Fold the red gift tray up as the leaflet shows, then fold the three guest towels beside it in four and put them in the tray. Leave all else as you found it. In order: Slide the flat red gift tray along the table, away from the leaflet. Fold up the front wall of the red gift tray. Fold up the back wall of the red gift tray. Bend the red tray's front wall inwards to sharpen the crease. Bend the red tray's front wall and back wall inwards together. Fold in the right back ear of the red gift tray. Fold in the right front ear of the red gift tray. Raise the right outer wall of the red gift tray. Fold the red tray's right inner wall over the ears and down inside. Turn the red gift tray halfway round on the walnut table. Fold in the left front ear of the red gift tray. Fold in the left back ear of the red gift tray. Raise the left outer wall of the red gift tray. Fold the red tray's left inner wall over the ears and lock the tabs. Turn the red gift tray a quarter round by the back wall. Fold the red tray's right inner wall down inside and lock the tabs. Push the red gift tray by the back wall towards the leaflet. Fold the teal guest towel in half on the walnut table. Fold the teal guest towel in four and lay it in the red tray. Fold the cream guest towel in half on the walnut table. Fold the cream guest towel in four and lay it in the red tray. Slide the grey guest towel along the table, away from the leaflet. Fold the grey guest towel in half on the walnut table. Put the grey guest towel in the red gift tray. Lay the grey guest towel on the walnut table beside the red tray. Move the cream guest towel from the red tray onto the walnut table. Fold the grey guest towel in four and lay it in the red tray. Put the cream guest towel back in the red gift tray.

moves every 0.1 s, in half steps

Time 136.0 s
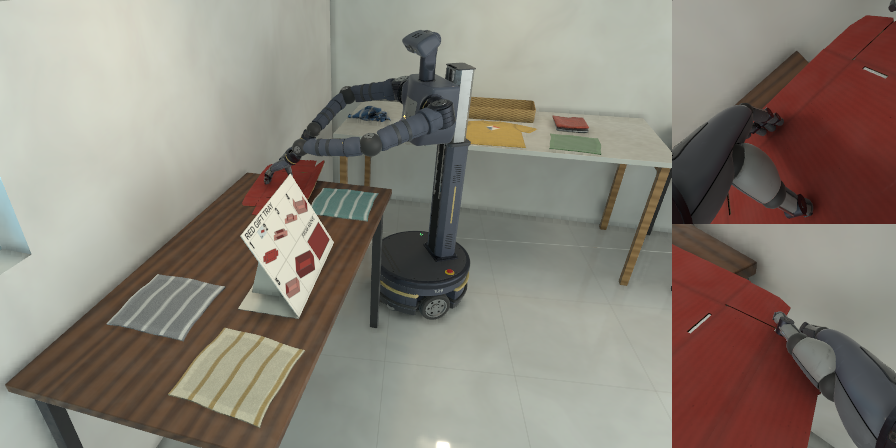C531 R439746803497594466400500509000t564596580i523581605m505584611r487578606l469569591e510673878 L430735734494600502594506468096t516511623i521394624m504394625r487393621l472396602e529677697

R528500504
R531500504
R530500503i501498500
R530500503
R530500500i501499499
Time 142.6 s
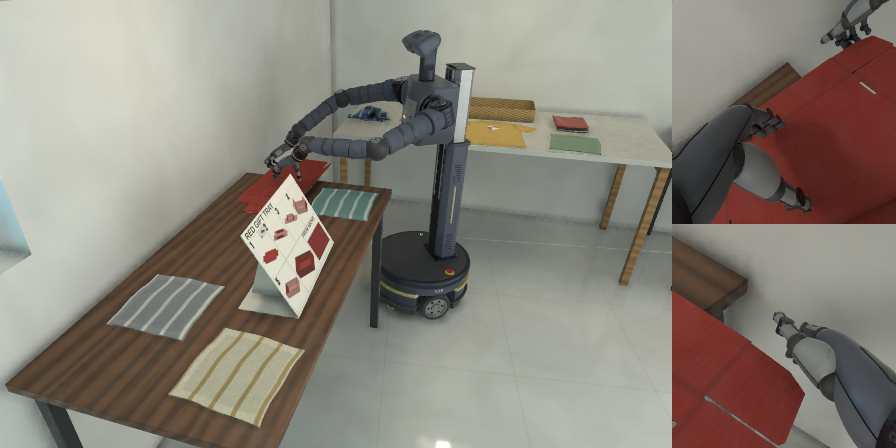C531 R419745796498595470401503517000t564596580i523580604m505584611r487578606l469569591e501674859 L441729735499599514593506463093t515507624i521399625m504399625r488398621l472399604e535677684

R482500443501504499500 L531512501509504495500
R485500446501504499500 L521518502509504495500
R488500449e488500440 L513522499507504496500
R488500451501502499500 L506520500
R488498454501504499500 L501514499
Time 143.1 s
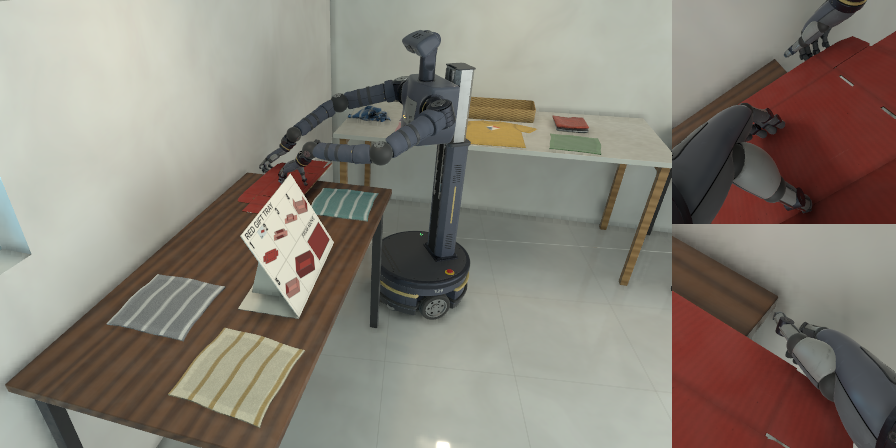C531 R415746782499596471402505519000t564596580i523580604m505584611r487578606l469569591e498674842 L446733735503598520592505460093t515507624i521399625m504399625r488398621l472399604e538680681

R490498457 L500510500
R491500464503502500500 L501512501
R495502480 L501516501t499501500
R499500493500500500500 L503520500
L504520499
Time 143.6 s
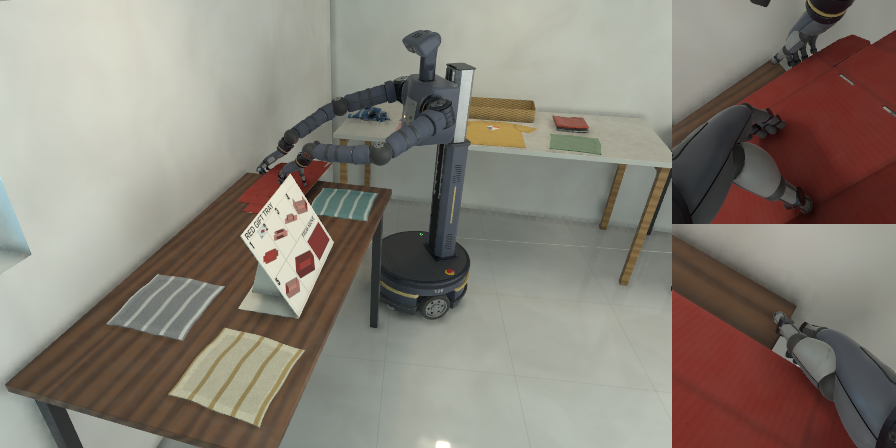C531 R414745774499596472402505521000t564596580i523580604m505584611r487578606l469569591e498675832 L446734736503598520592505460094t515508624i521399625m504399625r488398621l472399604e538681682

hold
R499502499 L503518497
hold
hold
R510500496 L504518499500500500500
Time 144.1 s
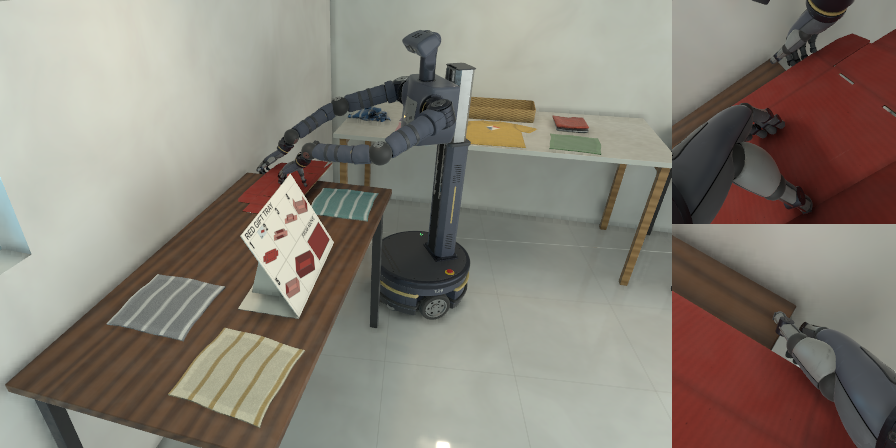C531 R414745775499596472402505521000t564596580i523580604m505584611r487578606l469569591e498676832 L446734736504598519592504460094t515508624i521399625m504399625r488398621l472399604e537680683

R522500491
R526500490 L504518499500500500500
R526502490 L503518497499500499500
R526502490
R526500490 Lt499500499
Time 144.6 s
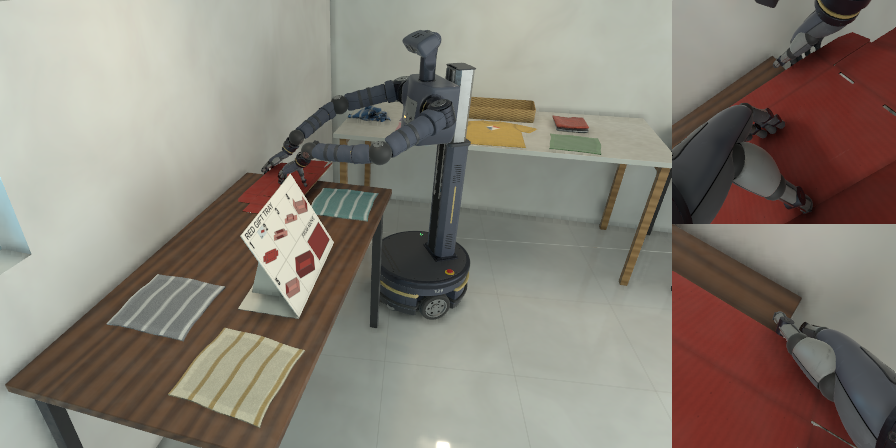C531 R420745772499596472402505521000t564596580i523580604m505584611r487578606l469569591e498675837 L446735736505598519592503460094t516508624i521399625m504399625r488398621l472399604e537680683

R514492495 L504518499
R504486496e497484506 Lm499500501
R499480496501500501500i501499501l499499500
R500476497 L503518497t499498500m499499501
R502474496501498501500 Lt499498501
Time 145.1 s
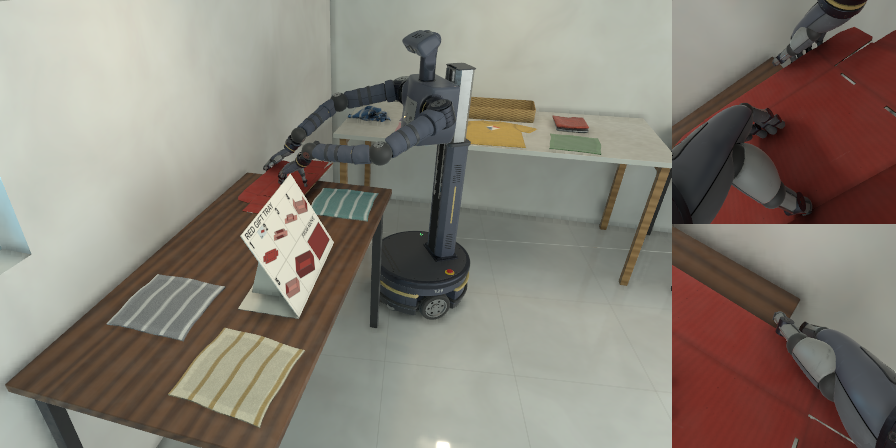C531 R422742772498596473402505522000t564596580i523581605m505584611r487578606l468569591e498672839 L446735736504598519591504460095t515509623i521399625m505400625r488398621l472399604e538681683

R502472496501498501500l500499500 Lt499497501
R503474494503498503500 Lm498498501
R504474493i500498499 Lt499497501
R504476493501498504500 Lt499496501
R507476493l501499499 Lm498497501
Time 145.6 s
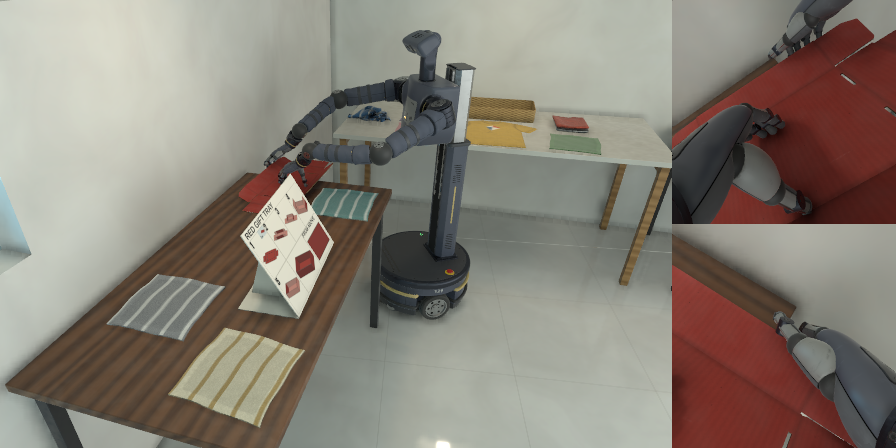C531 R424736772498596473402503520000t564596580i523581606m505584611r487578606l468569592e497669841 L446734736503598519591505460094t515509624i521399625m504400625r488398621l472399604e538681682

R509476492503498503500
R509476492i500497498 Lt500496501
R510478490503498503500 Lm498496501
R513480491 Lt500495501
R513480491503500503500
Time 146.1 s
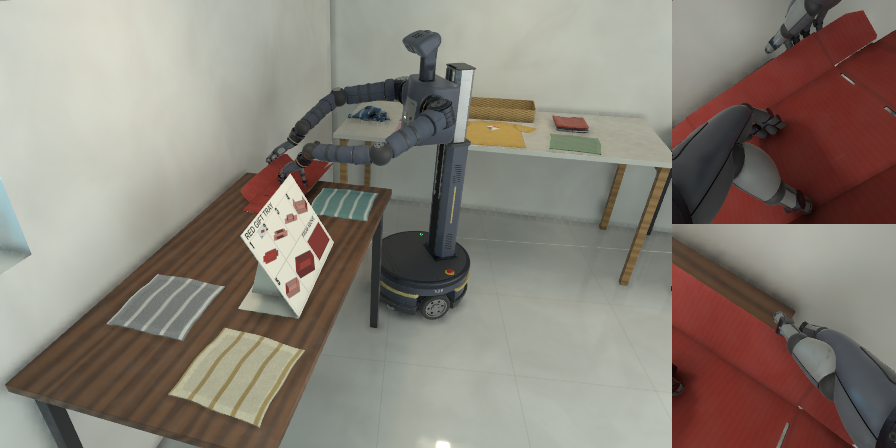C531 R427732771497597474402502519000t564596580i523581605m505584611r487578606l468569591e497667844 L446734736503598519591505460094t515508624i521399625m504400625r488398621l472399604e538681682

R515482489504500504500i500497499
R515484489 Lm497496501
R516484491503500503500e497484500
Rl501498499 Lm497495501
Lt500495502
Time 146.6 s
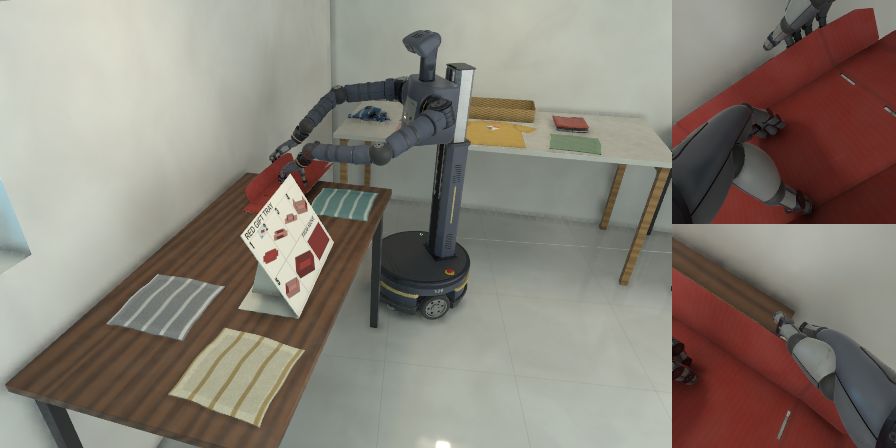C531 R431729769495597476402499520000t564596580i523580605m505584611r487578606l468569591e497664845 L446734736503598519591505460094t515508624i521399625m504400626r488398621l472399604e538681682

Rl500497499
Lt500495501
R500494494 Lt500495501
R506490492l501498498
R513488491501500504500
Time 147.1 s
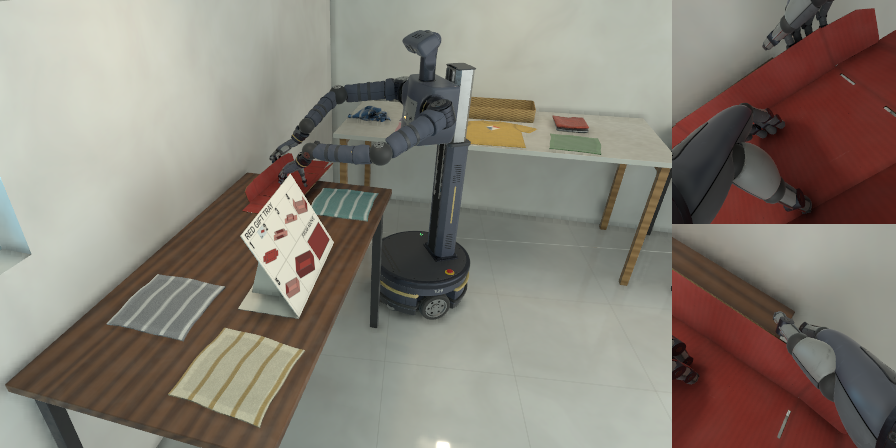C531 R431729769495597476402499520000t564596580i523580605m505584611r487578606l468569591e497664845 L446735736503598519591505460094t515508624i521399625m504399626r488398621l472399604e538681682

R516488491498500504500 Lm498496500
R517492489497500503500l500497499
R517496489494500503500
R517498489493502504500 Lt501495501
R517500489493502504500
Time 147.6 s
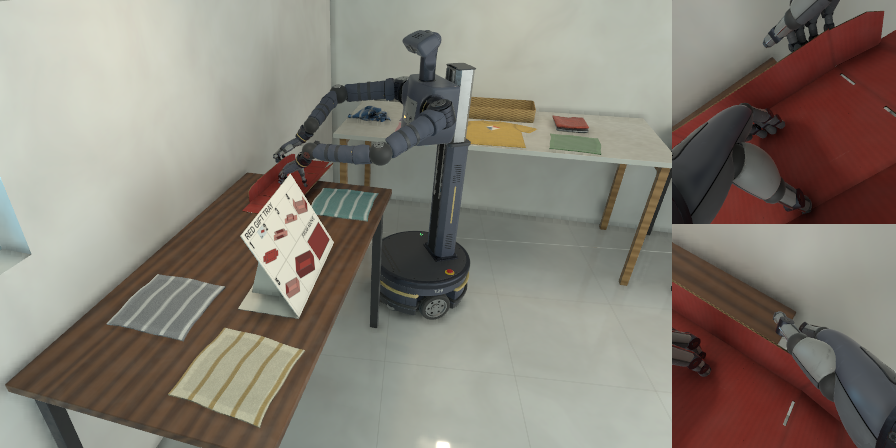C531 R435727767491596472402497520000t564596580i523579604m505584611r487578606l468568591e497664848 L446735736504598519591504459094t515508624i521399625m504398626r488398621l472399604e538681682

R517502489493500504500i500499500
R516504488493500504500
R515506489491502503500 Lm498497499
R515506489491502503500i500501500
R513508491493500501500
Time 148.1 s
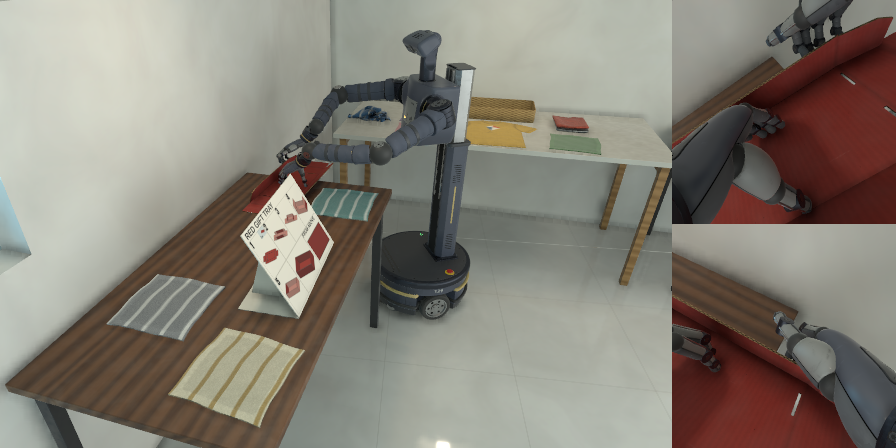C531 R439727766488593465402495521000t564596580i523579604m505584611r487578606l468569591e498666851 L446735736504598519591504459095t515508624i521399625m503397625r488398621l472399604e537681683

R513510491493500501500 Lm499498500
R512510489493502501500i500501501l501497500 Lt501495501m499499501
R512510489493502501500e501504501
R510510490494500503500 Lt501496501
Lm500500501
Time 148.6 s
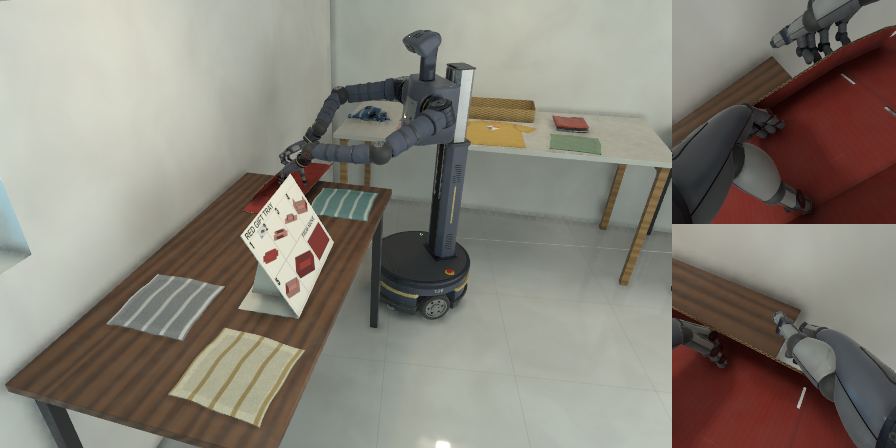C531 R441728765485591460403493522000t564596580i523580605m505584611r487578606l468569591e499667853 L446735736504598519591504460095t515508624i521399625m503397625r488398621l472399604e537680683

hold
hold
R496506496502500496500l501497500 Lm500500501
R489502497507500493500 Lm499501501
R482500501513500493500
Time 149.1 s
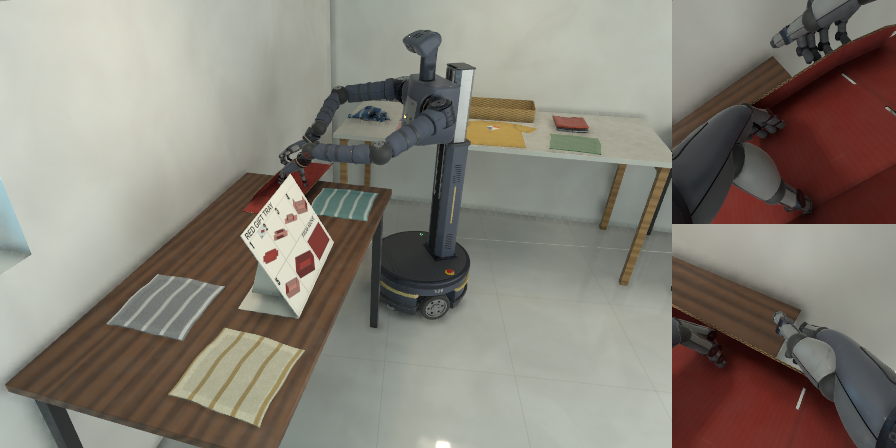C531 R441728765487592463402494521000t564596580i523580605m505584611r487578606l469568591e498667852 L446735736504598519591504460095t515508624i521399625m504397625r488398621l472399604e538680683

R476498503513500493500
R473498506513500493500l500499500
R471500507514500492500 Lm499502500
R469504507513500493500
R467506509509498495500l499500500
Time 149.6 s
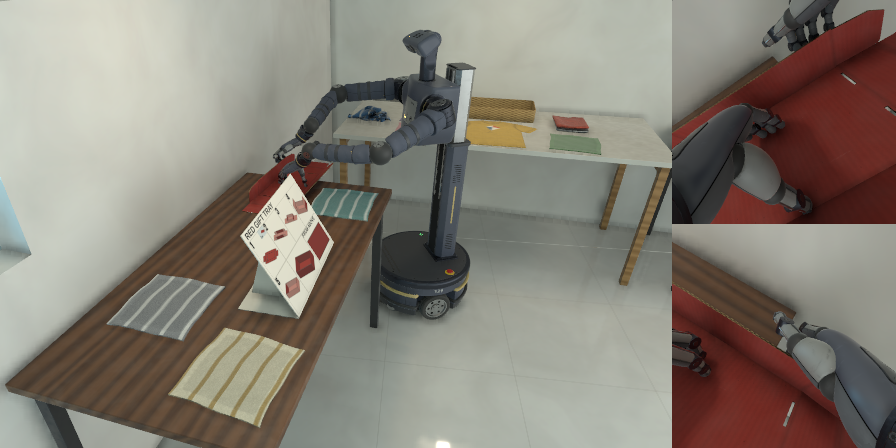C531 R434727768492596474402497520000t564596580i523580605m505584611r487578606l469567591e497664846 L446735736504598519591504460095t515508624i521399625m504397625r488398621l472399604e537680683

R468508510504500496500 Lm499503501
R471510507500500497500
R476514506
R480510508499500499500l500501500
R483494505e497490494 Lm500504501
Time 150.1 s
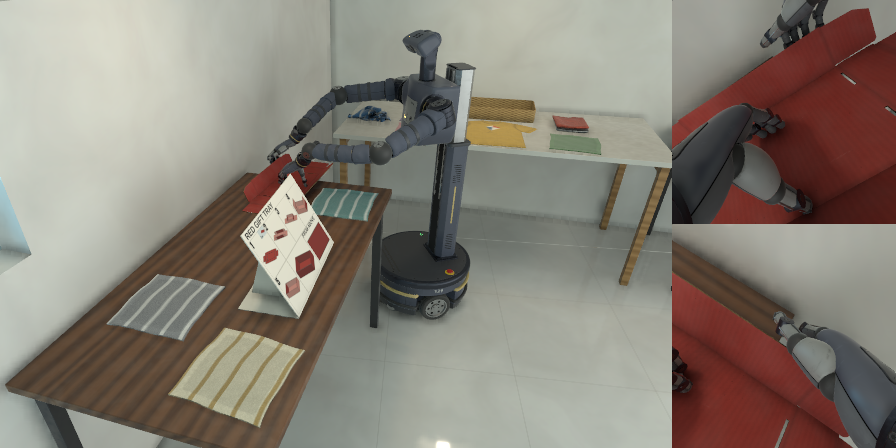C531 R428729770495597475402500519000t564596580i523580605m505584611r487578606l468568591e497665844 L446735736504598519591504460095t515508624i521399625m504398625r488398621l472399604e537680683

R484476506 Lt500495501
R487460507
R493452507
R500450506 Lm499505501
R505452506
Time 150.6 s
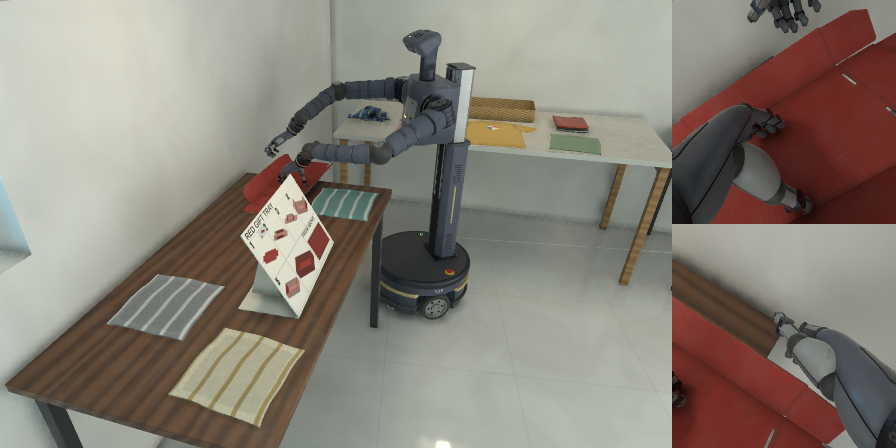C531 R426719772495597475402500519000t564596580i523580605m505584611r487578606l468568591e497659846 L446735736504598519591504460095t515508624i521399625m504398625r488398621l472399604e537680683

R511458503
R511464503
R507482502 Lt499495501
hold
Lm499506502
hold
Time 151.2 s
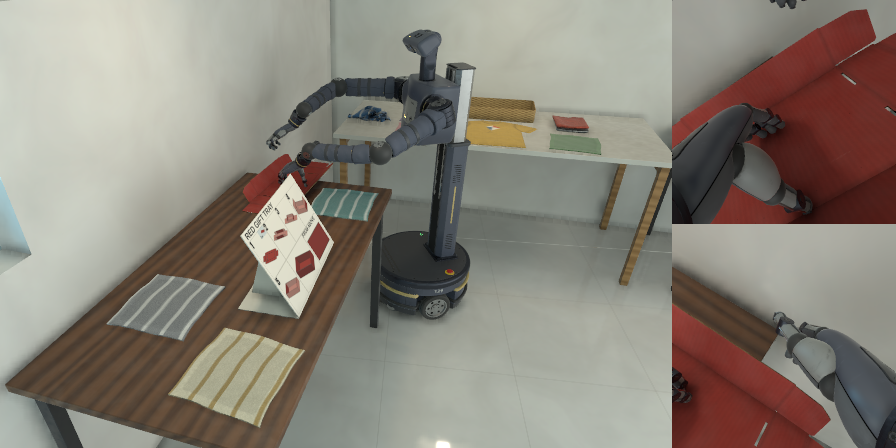C531 R428711772495597475402500519000t564596580i523580605m505584611r487578606l468568591e497656849 L446735736504598519591504460095t515508624i521399625m504398625r488398621l472399604e537680683

R499502499
Lm499506501
L504508499i500499500
L506488497
L512466495t500497500m500505501l500499499
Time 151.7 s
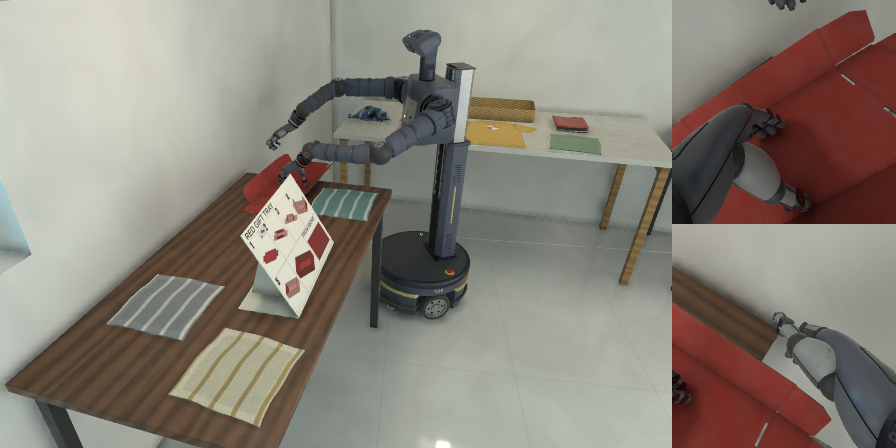C531 R428711772495597475402500519000t564596580i523580605m505584611r487578606l468568591e497656849 L447734736505598519591503460090t515505625i521398625m503402626r488398621l472399604e538680682

L520446492t500502500m501499500
R504496499501496501500 L533442488t500505499i500499500m501495499r500499500
R510494493503488500500e500488503 L543444485499500501500e529472452
R513492488504480502500 L553452481496498504500m500496499r500499500l499496498e536470445
R515492486503476503500 L562458478496498504500e545472442
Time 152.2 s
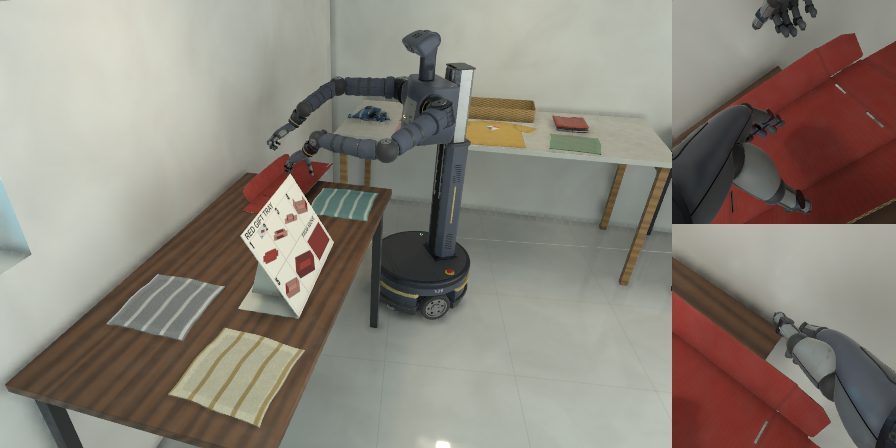C531 R429710771497597477401499511000t564596580i523580605m505584611r487578606l468568591e497654849 L456720732503598517592504460096t514508624i521397625m504398625r488397621l473401605e544673671

R516492485503476503500 L570466476497498506500t501501500i500499500m500498500r500499500
R516490482504474504500 L575472474496496507500
R518490478506472503500 L577480475494496505500t500502500m500499500r500498500l500498499
R518492475506470503500 L579486473494498505500t500501500m500499500r500499500
R515494472506468503500 L579492473494498505500t500501500i500499500r500499500l500498499
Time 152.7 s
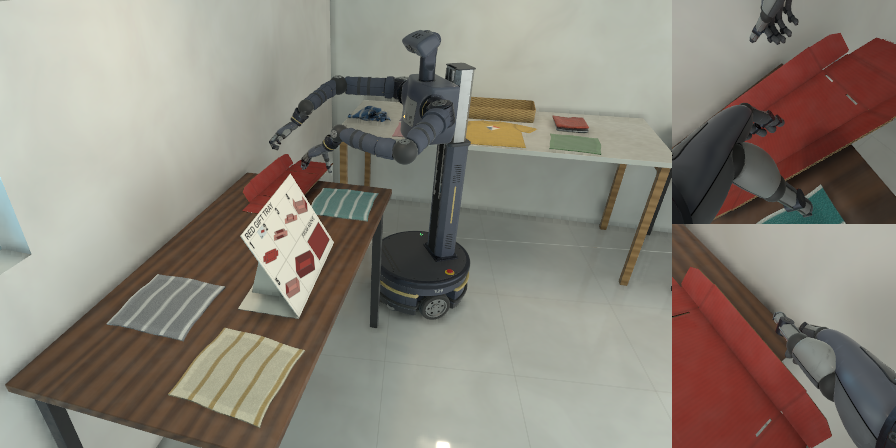C531 R434708766499598480401496486000t564596580i523580605m505584611r487578606l468568591e497653850 L476713725496599512593508463096t515511623i521396625m504396625r488395621l472397603e560669657

R514494471506468503500 L577498472494498505500m500499500
R512496469506468503500 L575504474496498504500t500501500m500499500r500499500
R510498469504466504500e499496490 L573510476496498504500m500499500
R508500468504466504500 L566516477496498504500t500501500i500498499m500499500r500499500l500499500
R507500466506466503500 L560522480496498504500
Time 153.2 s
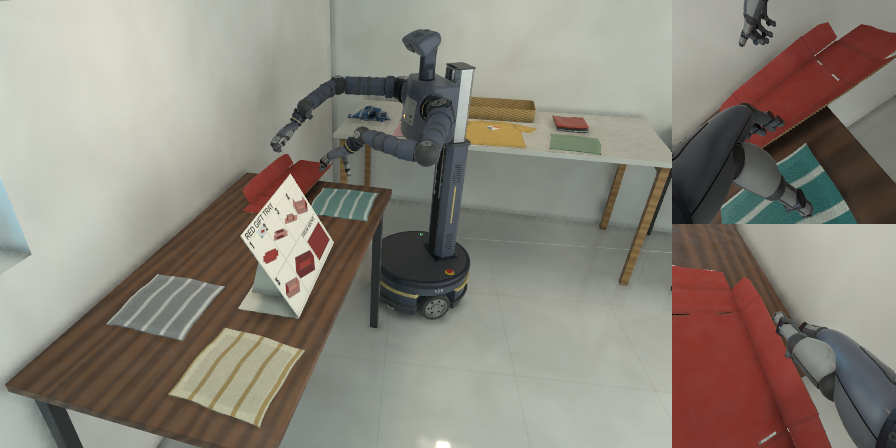C531 R437707758501599485410494456000t564596580i523580605m505584611r487578606l468568591e497653847 L495714718490599507593512465096t515511623i521397625m504395625r487394621l472397603e579668648

R504502466506466503500 L552528482496498504500t500501500i500497499m500499500r500499500
R501502466504466504500 L542532486497498506500
R500504467504466504500 L527528491
R497506467506466503500 L513514496
R495508469506468503500
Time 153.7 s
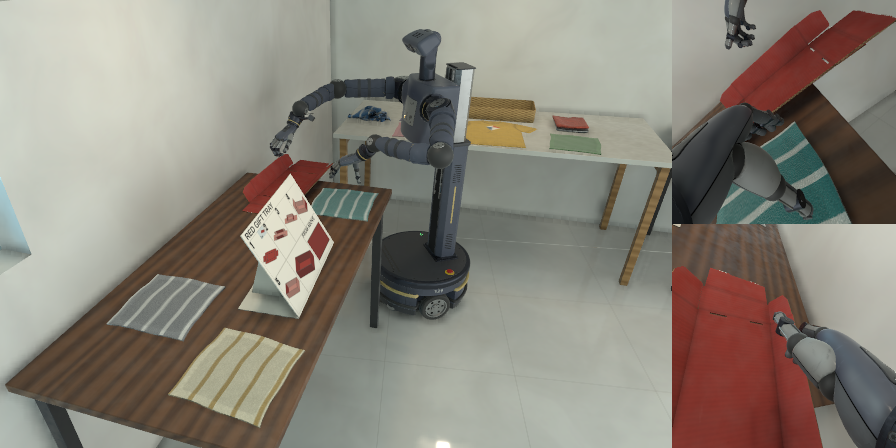C531 R438708749502600491429495430000t564596580i523580605m505584611r487578606l468568591e496656839 L504721715487599505593514466096t515512623i521394624m504394625r487393621l472398603e589669645

R495508469506468503500
R495508472504468504500
R494506473504470504500
R494508476506474503500
R494508476506474503500
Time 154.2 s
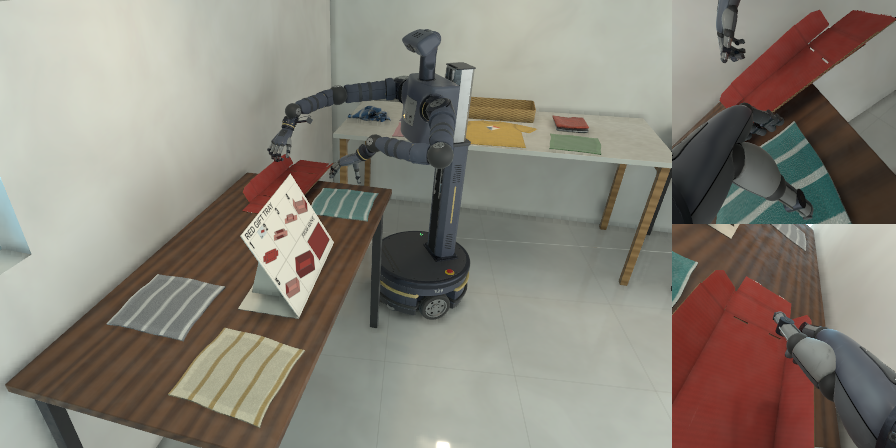C531 R436710741501600496451497413000t564596580i523580605m505584611r487578606l468568591e497660826 L504721715487599505593514466096t515512623i521394624m504394625r487393621l472398603e589668645

R494506479503476503500
R494506481503478503500
R496506487503484503500
hold
hold
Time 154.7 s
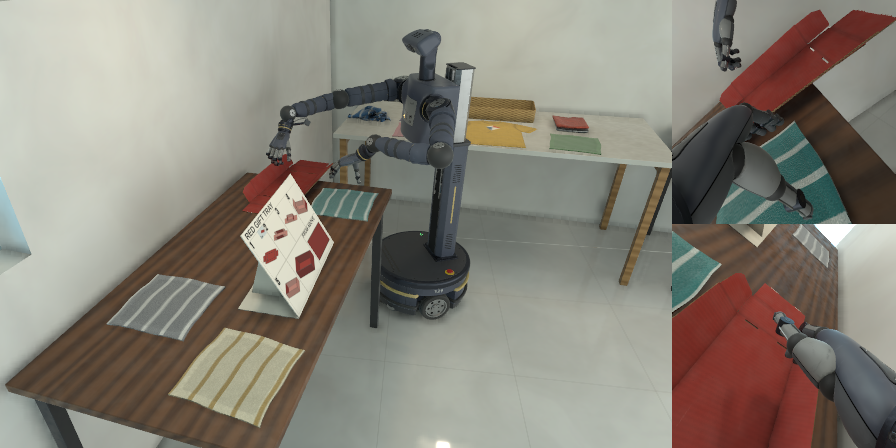C531 R435712737500600498466498406000t564596580i523580605m505584611r487578606l468568591e499662816 L504721715487599505593514466096t515512623i521394624m504394625r487393621l472398603e589668645

hold
R499498501
hold
Rt502497502i500501502
Rt511479514i499506511m500503503r500501502l500501501
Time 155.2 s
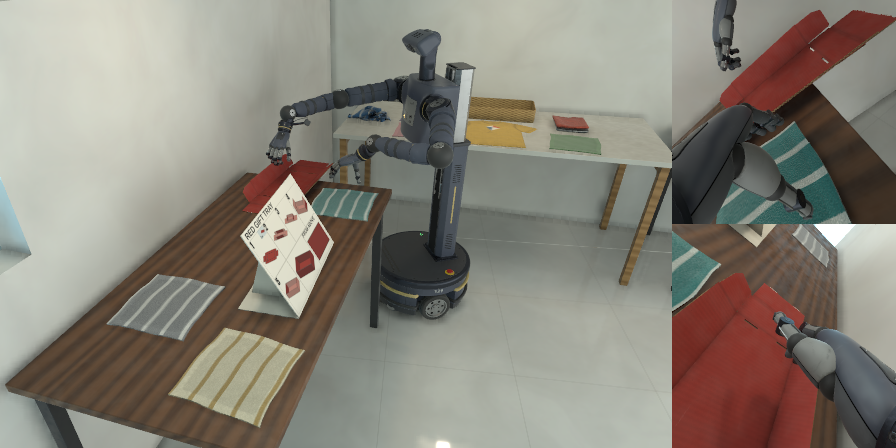C531 R435711737500600498466498406000t565595580i523581606m505584611r487578606l468568591e499662816 L504721715487599505593514466096t515512623i521394624m504394625r487393621l472398603e589668645

Rt507448532i499515518m500508507r500508508l501505507
Rt480421541i498518516m499514511r500518513l503517514
Rt443415530i499514508m499518510r501521512l503532509
Ri499506502r501516507l502531501
Rt466468499i500504499m500507502l502516498
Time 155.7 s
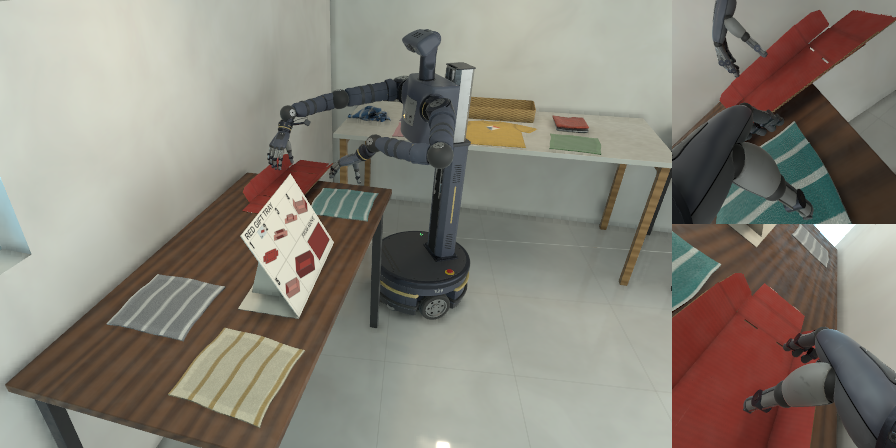C531 R435711737499600498466498406089t528500626i521603625m504604625r488602621l471601603e499662816 L504721715487599505593514466096t515512623i521394624m504394625r487393621l472398603e589668645

Rt487488497r500505500
Rl501499501
Lt505497501i500498499m500499500
Lt534476502i501488494m500491499r500497499l499498499
Lt557446489i503477488m500478494r499486495l497494496
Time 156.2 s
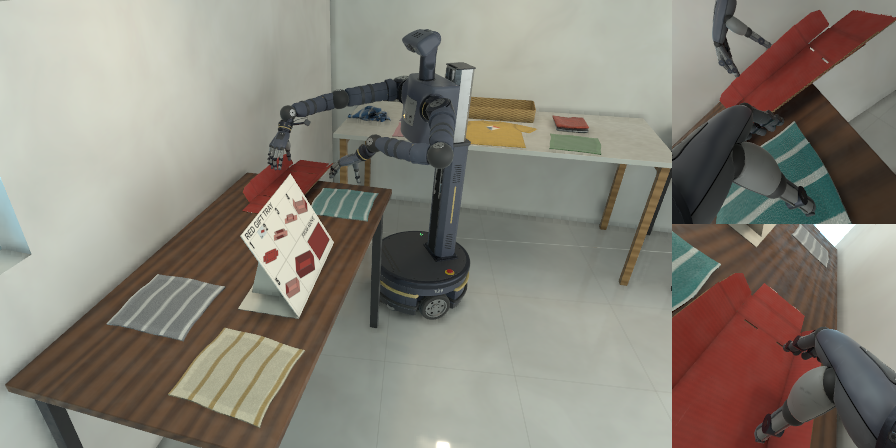C531 R435711737500600498466498406096t515488623i521602625m504606625r488606621l472604602e499662816 L504721715487599505593514466096t525507625i521393624m504391625r487392621l472397603e589668645

Lt553420469i505466476m500465485r497476488l493487491
Lt516412454i505471476m501469483r496474485l491486489
Lt486435462i503483484m501477484r497482488l491486486
Lm500488490r498490492l495493492
Lt486488494i500496495m500493494r499492492l497496495
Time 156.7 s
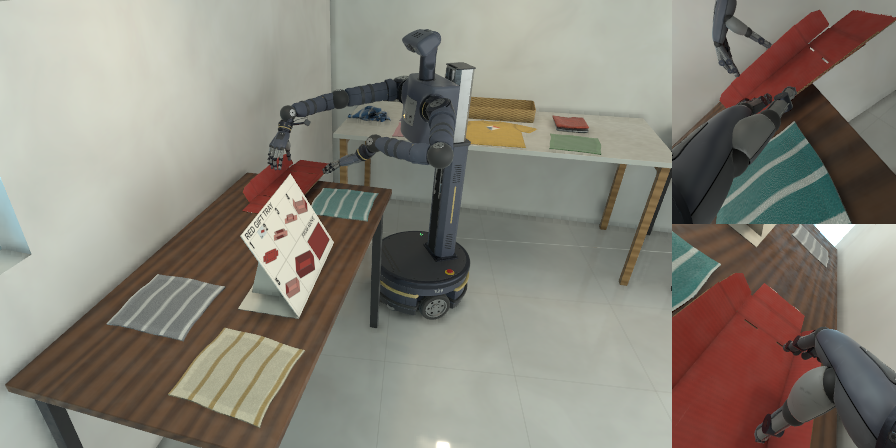C531 R435711737500600498466498406096t515488623i521602625m504606625r488606621l472604602e499662816 L504721715487599505593514466032t563402577i527360601m505349604r483362604l462381591e589668645

Lt493495498r499494493
R500514500 L500508500t495497499l499497496
R500542500 L500522500l500499498
R500564500 L503538500t499499499l499496495
R500568500 L503546500l499496495
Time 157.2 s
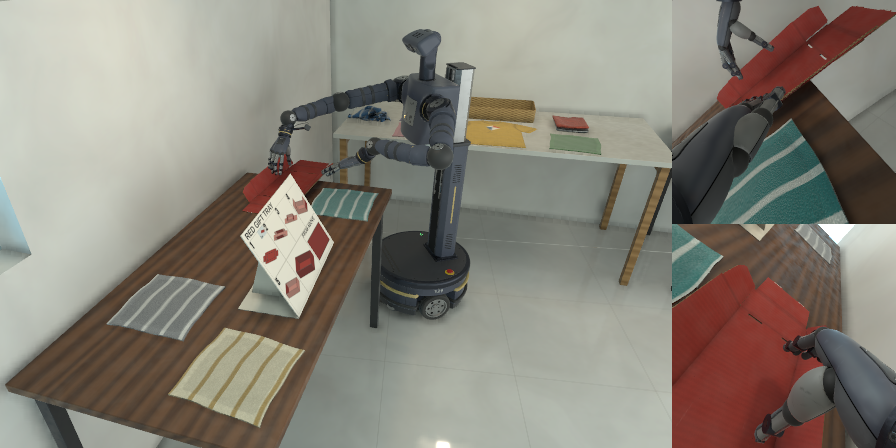C531 R435719737500600498466498406096t515488623i521602625m504606625r488606621l472604602e499666814 L504725715487599505593514466029t555396575i526360601m504346602r482356597l461381590e589670646

R500566500 L503550500
R501568501 L501550499
R501556501 L500546500
R501532499 L497542503
R500514500 L496530501e490510504
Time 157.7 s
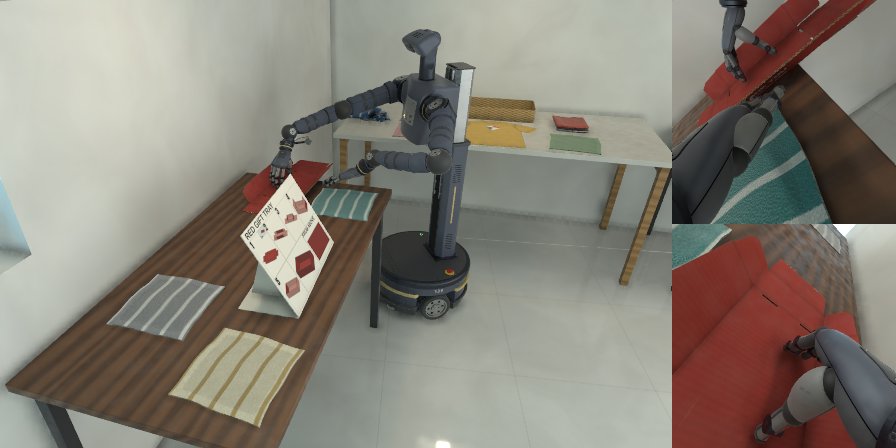C531 R435734737500600498466498406096t515488623i521602625m504606625r488606621l472604602e502673810 L504738715487599505593514466029t556396574i526360601m504346602r482356597l461380589e588676647

R500512500
R500512500 L500500500
R501514501
R501514501
Rm500501501
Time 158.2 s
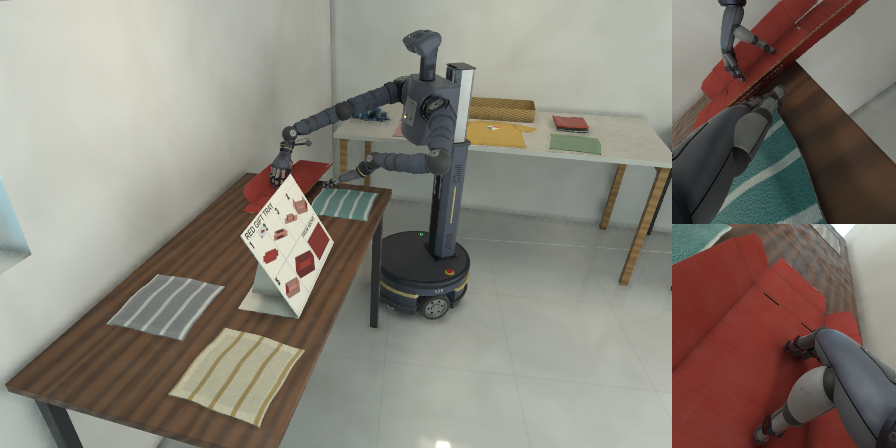C531 R435735737499600497466497406096t515487623i521602625m504605624r488606621l472604602e503675809 L505739715487599505593514466029t556396574i526360601m504346602r482356597l461380589e587676647

hold
R500514503t501502501
Rm499502501
Rm499503501
hold
Rt500502501
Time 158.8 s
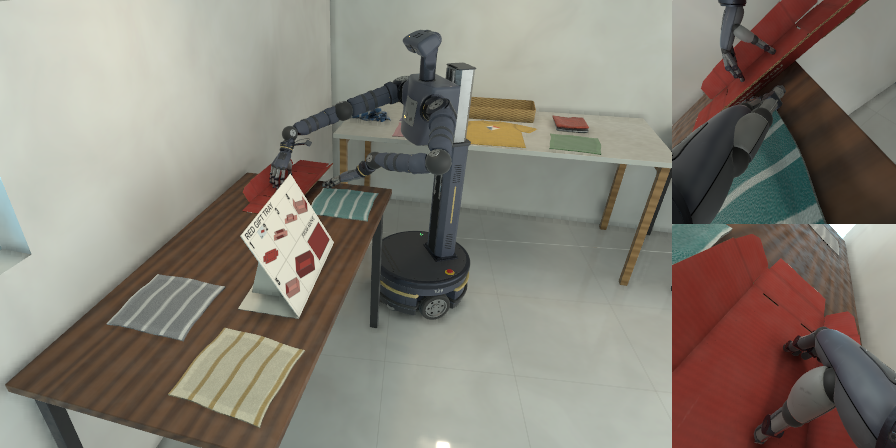C531 R435735737498600497466497406096t515487623i521602625m504605626r488606621l472604602e503675809 L505739715487599505593514466029t556396574i526360601m504346602r482356597l461380589e587676647

R501516501 L496502498
Rm499504500 L494504497
hold
Rt500503501 L497502500
hold
Rm499505500 L494502500
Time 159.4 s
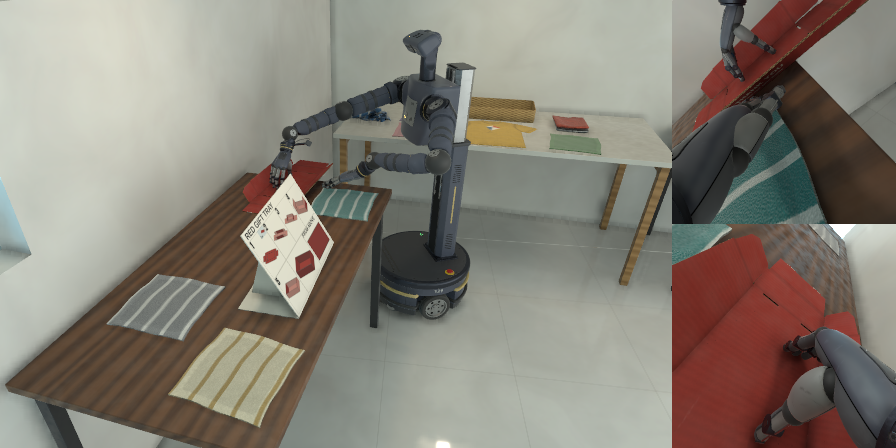C531 R435735737498600497466496406096t515487623i521602625m504605626r488606621l472604602e503675809 L504739715487599505593514466029t556396574i526360601m504346602r482356597l461380589e587676647

L483502505
Rm498505500 L470502509
L466502510
L466500510
Rm499502500 L471492507
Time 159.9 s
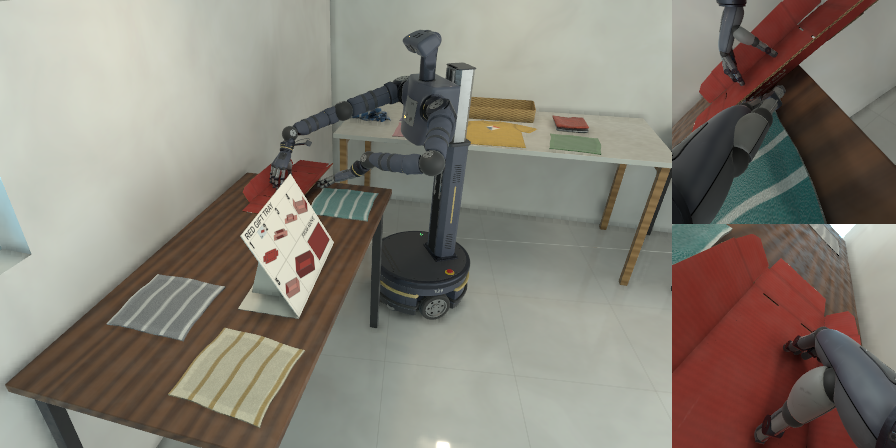C531 R435735737499600497466497406096t515487623i521602625m504608625r488606621l472604602e503675809 L498739717487599505593514466029t556396574i526360601m504346602r482356597l461380589e581678649

L480484505
L483482505m500501500
Rm500501500 L483484505
Rm499500500 L480484505m500499498
Rt500504501m500499500 L480486505m500498498
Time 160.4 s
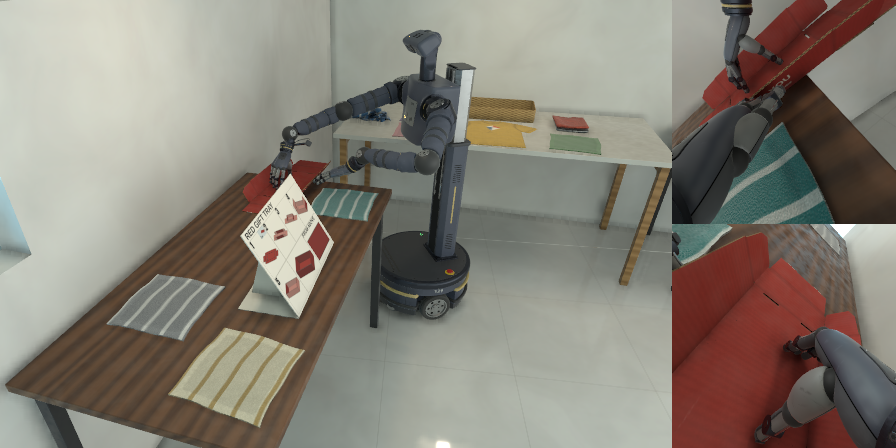C531 R435735737499600497466497406096t515487623i521602625m503609625r488606621l472604602e503675809 L494735719487599505593514466027t556396574i526360601m505349604r482356597l461380588e577677650

L479488506m500498498
L477490508
Ri500505499m501498501 L476492506m499497496
Rt501504501i500505498 L476494506m499496496
L476494509499500499500
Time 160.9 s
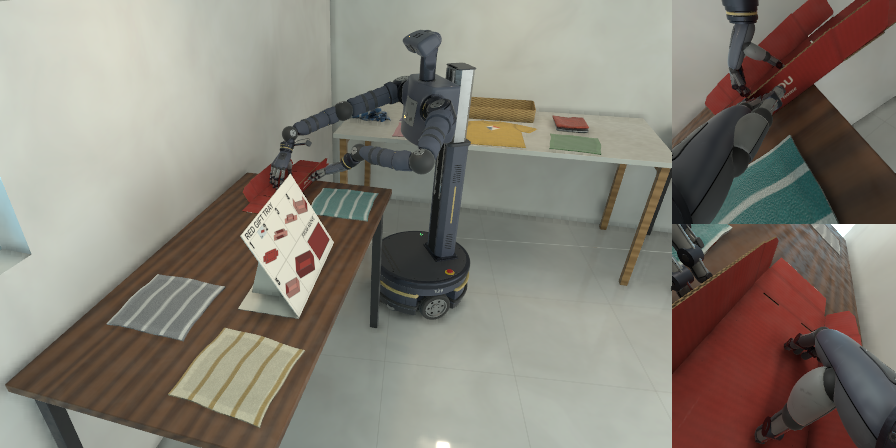C531 R435735737499600497465497406096t515487623i521605624m503609625r488606621l472604602e503675809 L488732721487599505593514466026t556396574i526360601m505351606r482356597l461380588e573677652

Rt501505502i500501500m501497502 L474494508m499495495
L474496508497500497500m499493493
Ri500499501m501496502 L474498508499500496500
Rm501496501 L474500508499500496500m499492491
Rm501495501 L474500508499500496500m500494492
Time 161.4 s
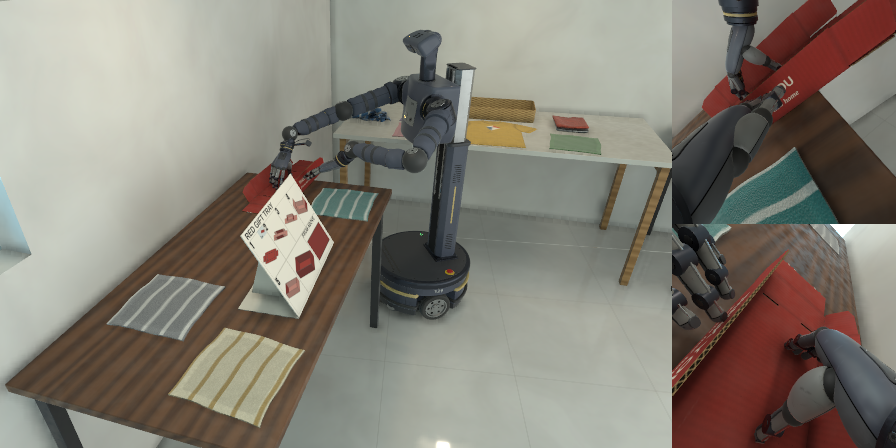C531 R435735737498600497465497406096t515488623i521605624m504608625r488606621l472604602e503675809 L483731722490599504593510466027t556396574i526360601m504349605r482356597l461379588e566677655

L474504508499500496500e476496512
Rm501495501 L477506508499500496500m500493491e476494512
Lm499493491
Rm501494501 L493504501
hold
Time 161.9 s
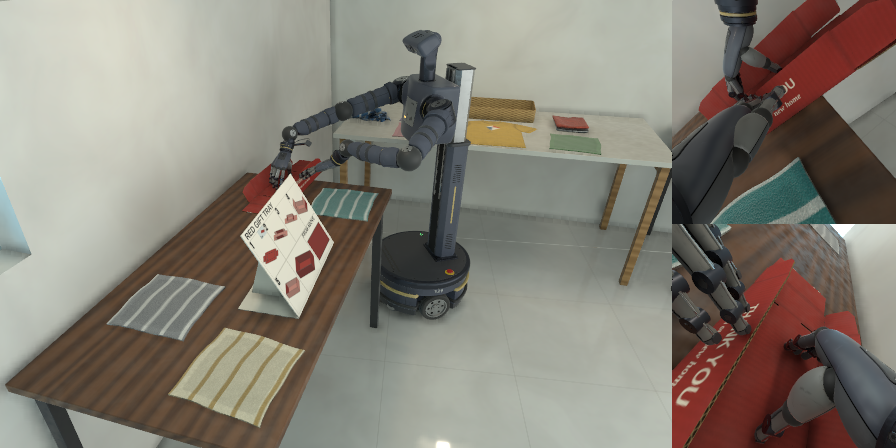C531 R435735737498600497465497406096t515487623i521604625m504608625r488606621l472604602e503675809 L479731724492600503594508466030t556396574i526359601m504343598r482356597l461379588e562676657

Lm500497496
Rm501493501
L491508503499500496500
L487512504m500499499
Rm502493501 L483516505497500494500
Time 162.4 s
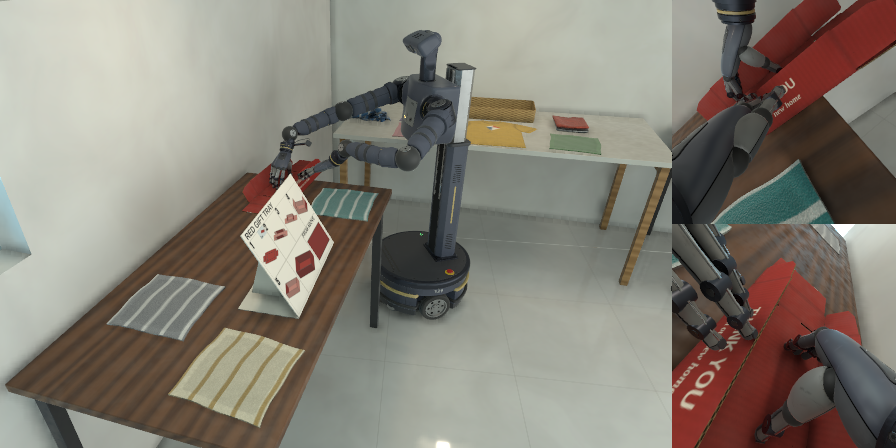C531 R435735737498600497465497406096t515487623i521604625m504607625r488606621l472604602e503675809 L478732724493600503594507466031t556396574i526359601m504341595r482356597l461379588e561676658

Rt502505502m502493502 L481516506497500494500m500501501
L481516506497500494500m500502503
L484518504499500493500m500502503
L487522504497500491500m501503504
Rm501495501 L487526504
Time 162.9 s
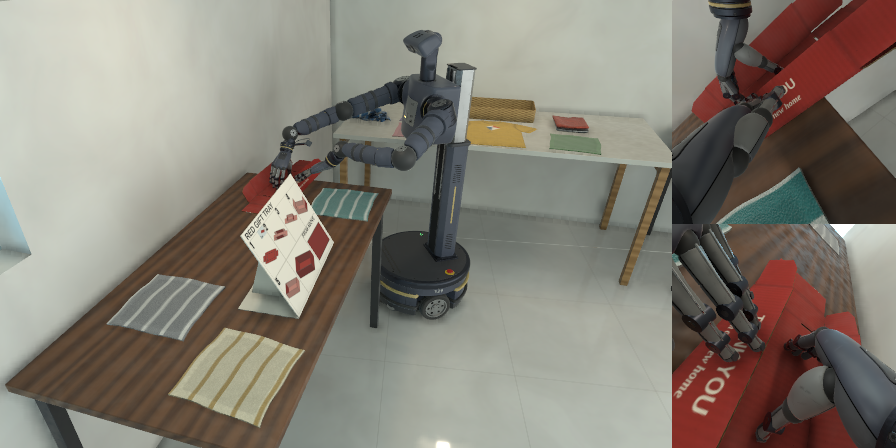C531 R435735737498600497465497406096t514489623i521604625m504605626r488606621l472604602e503675809 L475734726495600502594506466031t556396574i526359601m504342596r482356597l460379588e557677661

L487528504496500490500m500504505
Rm501496501 L489530502496500487500m500505506
Rt504503501m501497501 L491532503
Rt505502501 L493532501m500506508
Rt506502501m501498501 Lm500511513
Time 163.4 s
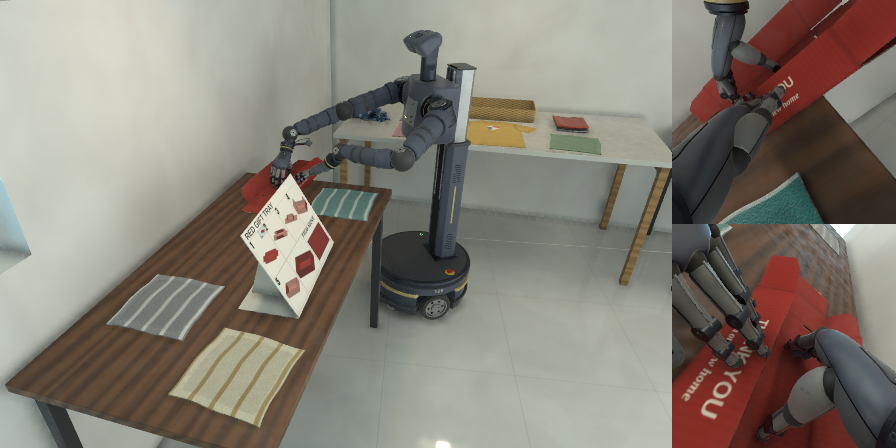C531 R435735737498600497465497406096t513490623i521604625m504604626r488606621l472604602e503675809 L473736726494600502594507466032t556396574i526359601m504340593r482356597l460379588e556679662

Rt506501501m501499501 Lm500512514
Lm500513515
Rt506500500 Lm500514515
Rm501500500 Lm500514516
Rm501501500 L496516501m500515516
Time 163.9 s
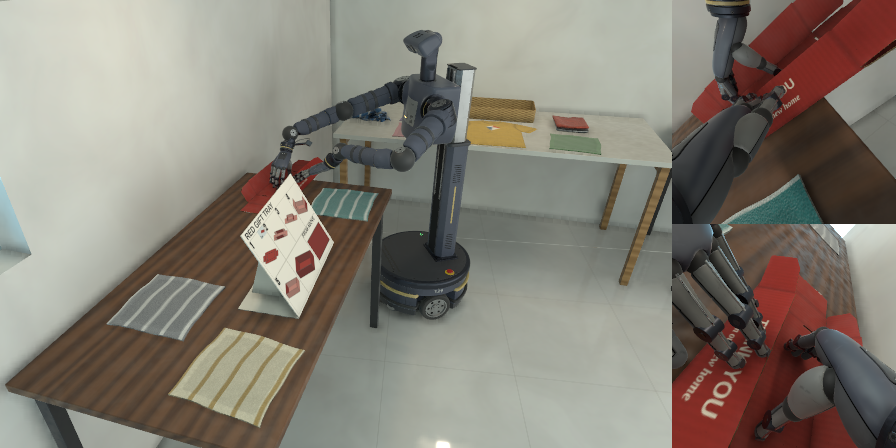C531 R435735737498600497466497406096t516489623i521604625m504604626r488606621l472604602e503675809 L472736726493600502594508466031t556396574i526359601m504342596r482356597l460379588e556679662

Rt504499500 L494504503496502487500m501515517
L501498501498502489500m501515516
Rm501502501 L513498496497500491500
Rm500503501 L524498491499500496500
Rt502500500 L529496487500500497500
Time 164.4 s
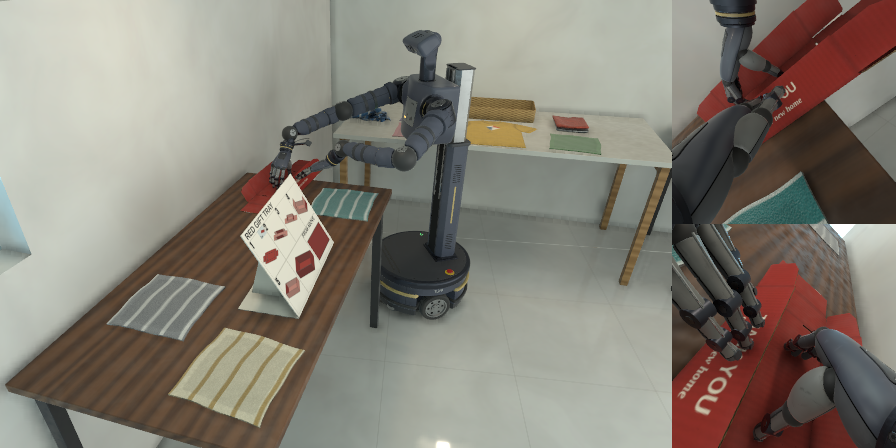C531 R434735737498600497466497406096t517488623i521604625m505604626r488606621l472604602e502675809 L475732726491600503593509466024t556396574i526359601m505355610r482356597l460379588e558678660

Rm499504500 L532496487501500499500m501506505
Rm499505500 L535498484501500501500m501503503
Rt501499500 L537504484501500504500m500501501
Rm499506500 L536508483503500506500m500498499
L535512484m499496497
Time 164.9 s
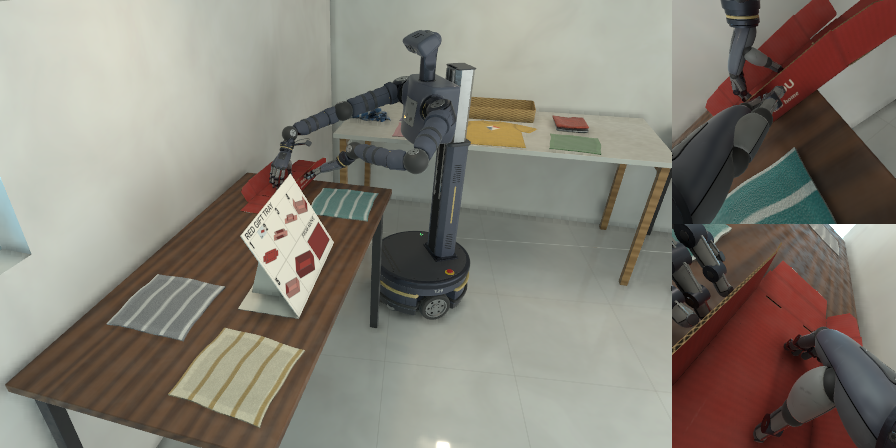C531 R435735737498600497466497406096t516488623i521604625m504606626r488606621l472604602e502675809 L485731722486599505593514466023t556396574i526359600m505357613r482356597l460379588e568678654

Rt501500499m499505499 L532512487m499492493l500501500e529492484
L527514488m499493493
Rt501500500 L523514490m500494494
Rt499500500 L520516492m500496495l499496495
L513516493
